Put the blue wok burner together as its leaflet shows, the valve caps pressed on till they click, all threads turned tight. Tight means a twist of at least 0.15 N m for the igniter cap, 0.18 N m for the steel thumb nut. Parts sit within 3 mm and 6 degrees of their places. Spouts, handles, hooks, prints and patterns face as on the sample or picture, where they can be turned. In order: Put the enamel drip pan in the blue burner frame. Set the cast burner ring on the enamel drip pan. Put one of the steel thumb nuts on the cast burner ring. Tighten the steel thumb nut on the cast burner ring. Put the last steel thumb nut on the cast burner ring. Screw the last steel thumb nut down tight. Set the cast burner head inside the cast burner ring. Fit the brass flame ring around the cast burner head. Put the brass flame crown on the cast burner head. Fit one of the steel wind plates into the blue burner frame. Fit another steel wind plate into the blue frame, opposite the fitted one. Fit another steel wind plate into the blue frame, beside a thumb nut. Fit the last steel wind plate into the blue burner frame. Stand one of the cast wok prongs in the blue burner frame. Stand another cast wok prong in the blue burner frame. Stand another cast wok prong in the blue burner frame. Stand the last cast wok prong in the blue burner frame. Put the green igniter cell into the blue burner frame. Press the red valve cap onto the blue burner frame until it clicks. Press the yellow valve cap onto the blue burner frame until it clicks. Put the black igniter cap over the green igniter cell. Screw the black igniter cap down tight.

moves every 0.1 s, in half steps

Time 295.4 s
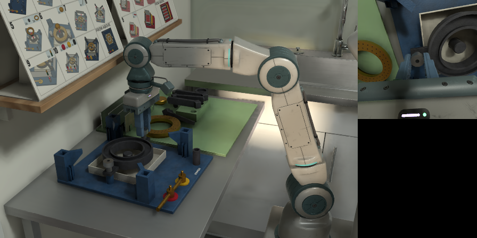C525 R472638517501600499453500412023e559586504

R500498500500608500500
R500498500500608500500
R500498500500608500500
R500498500500608500500
R500498500500608500500e498502487
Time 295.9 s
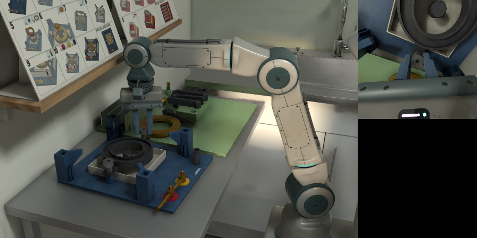C525 R472638517501600499400501502023e559586502

R500498500500608500500
R500496500500608500500
R500496500500608500500
R500496500500608500500
R500496500500608500500
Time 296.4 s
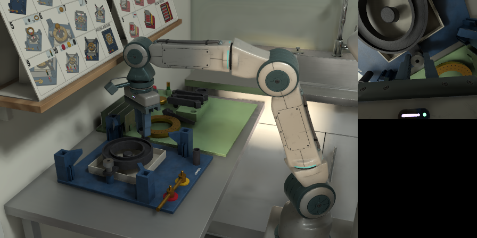C525 R472638517501600499449501586023e558586500

R500496500500608500500
R500496500500600500500
R500496500500564500500
hold
hold
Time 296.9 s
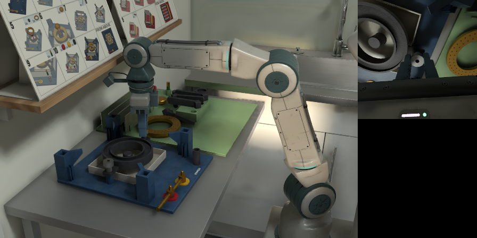C525 R472638517501600499504501600023e558587499

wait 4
R500494500
hold
hold
R500494500500500500515
hold
hold
hold
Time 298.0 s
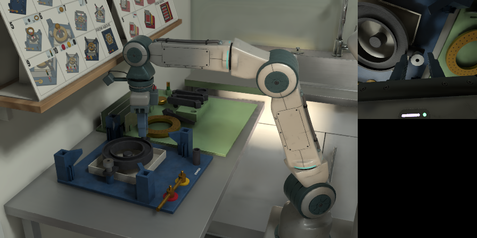C525 R472637517501600499504501600038e558586499

R502502501500476500500
R502502501500434500500
R500500500500404500500
R500500500500394500500
R500500500500392500500
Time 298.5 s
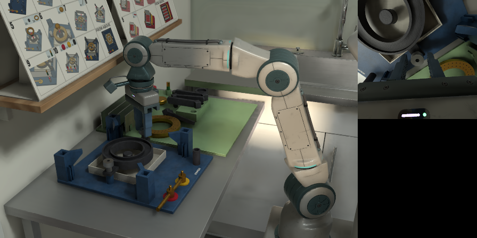C525 R472637517501600500437501578038e558586500

R500500500500392500500
R500500500500392500500
R500500500500392500500
R500500500498392499500
R500498500498392499500
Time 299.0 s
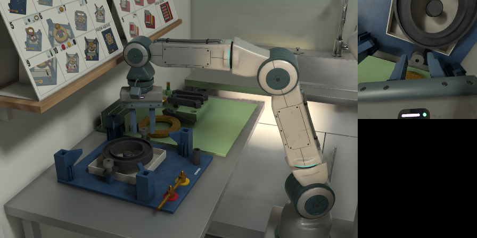C525 R472637517501600499401501489038e559586502

R500498500500392500500
R500500500500392500500
R502500501500392500500
R500500500500392500500
R500500500500392500500
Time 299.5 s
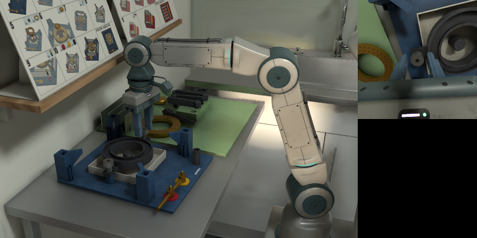C525 R472637517501600499457500410038e559586504

R500500500500394500500
R500500500500394500500
R500500500500392500500
R500500500500392500500
R501500503500392500500
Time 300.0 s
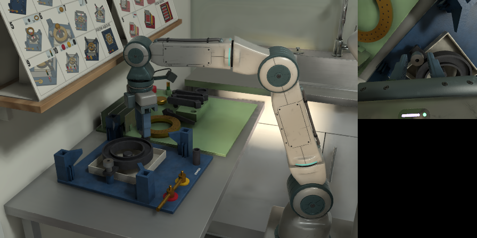C525 R472637517501600499552499415038e559586505

R500500500500392500500
R500500500500392500500
R500498500500392500500
R500500500500392500500
R500500500500392500500
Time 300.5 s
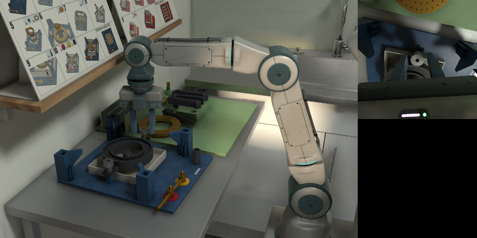C525 R472637517501600499600499499038e559586507

R500500500500392500500
R500500500500392500500
R500500500500392500500
R500500500498392499500
R500500500498392499500
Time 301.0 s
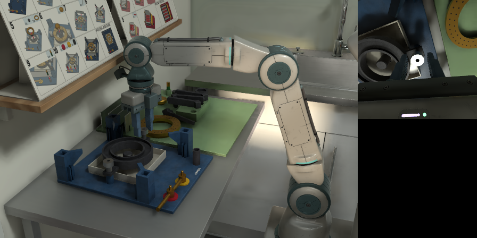C525 R472637517501600499554500584038e559586509

R500500500500416500500
R500500500500460500500
R500500500500490500500
hold
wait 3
R500502500
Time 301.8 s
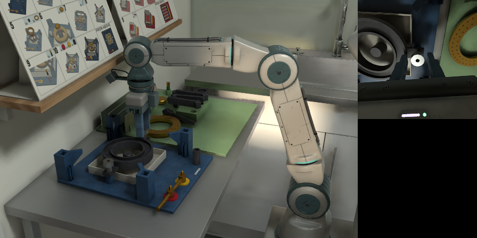C525 R472637517501600499529500596038e559586509

hold
R500502500
hold
hold
R499500502499500502462
hold
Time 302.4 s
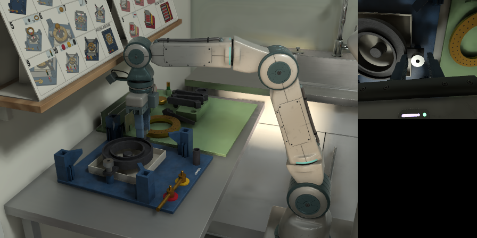C525 R472638517501600499529501596025e560586509

R500500500500500500500
hold
R500500500500508500500
R500500500500544500500
R500500500500584500500
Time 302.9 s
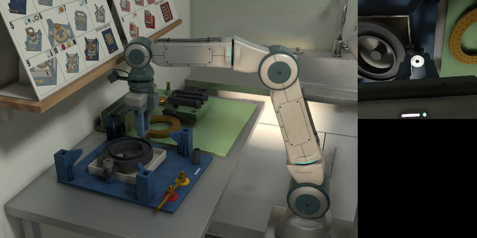C525 R472638517501600499542500591024e560586509

R500498500500604500500
R500498500500606500500
R500498500500608500500
R500498500500608500500e498498487
R500498500500608500500
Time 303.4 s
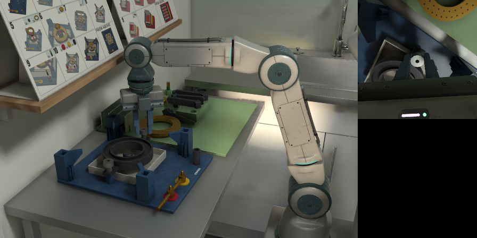C525 R472638517501600499597499525024e560586507

R500498500500608500500
R500498500500608500500
R500498500500606500500
R500498500500606500500
R500498500500608500500
